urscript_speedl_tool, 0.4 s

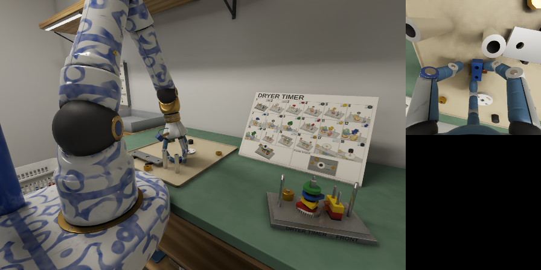R -89 296 677, 15 99 -1, -54 9 84, 43, tips 0 -30 146, 26 15 147, -25 15 146. Base. Camera 320, 0 29 96, 100 0 0

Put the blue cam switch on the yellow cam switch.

speedl(in_tool([0.000, 0.000, 0.000, 0.00, 0.00, 0.00]), a=5)
rq_move(193)
set_thumb([0.000, 0.014, 0.002])
set_index([-0.003, -0.001, 0.000])
set_middle([0.004, -0.001, 0.000])
set_base([0.000, 0.000, 0.000])
